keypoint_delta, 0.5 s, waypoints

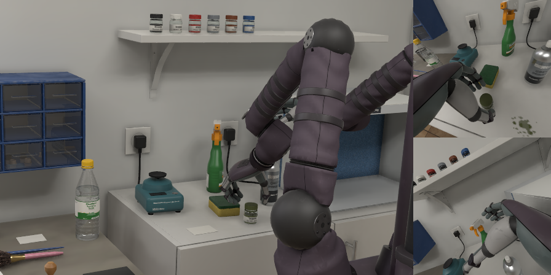R 189 360 1855, -93 35 7, -3 -28 96, 114, tips 15 -24 137, 21 109 141, 4 109 141, -13 110 136, -28 111 118. L 144 555 1714, 19 92 34, 87 0 -49, 58, tips 15 -4 139, 21 -78 141, 4 -78 140, -13 -78 136, -27 -82 121. Camera 626, 1 22 97, 100 -4 0

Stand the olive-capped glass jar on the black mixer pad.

R499500500501500500501500500 L501533500490501503504500496t500495500i500502499m500501500r500500500l500501500
